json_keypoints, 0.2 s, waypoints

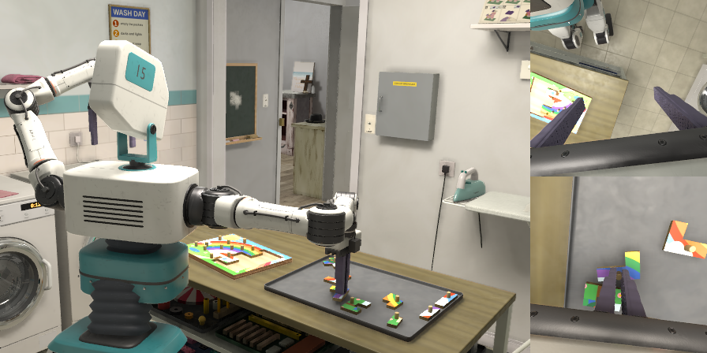R 252 -548 37, 0 0 -100, 93 -38 0, 10. L 356 236 406, 0 0 -100, 0 100 0, 128. Base. Camera -1274 -708 697, 95 25 -21, 26 -97 2
{"right": {"points": [252.1, -547.1, 157.4, 238.2, -542.0, 37.4, 265.7, -553.3, 37.4]}, "left": {"points": [356.3, 235.5, 525.6, 356.1, 309.6, 405.6, 356.2, 161.6, 405.5]}, "base": [0.0, 0.0, 0.000]}

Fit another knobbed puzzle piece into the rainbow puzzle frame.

{"right": {"points": [258.5, -537.3, 187.4, 249.2, -533.5, 67.4, 267.6, -542.2, 67.4]}, "left": {"points": [356.1, 235.8, 525.6, 356.0, 309.8, 405.6, 356.1, 161.8, 405.6]}, "base": [0.1, 0.0, 0.000]}
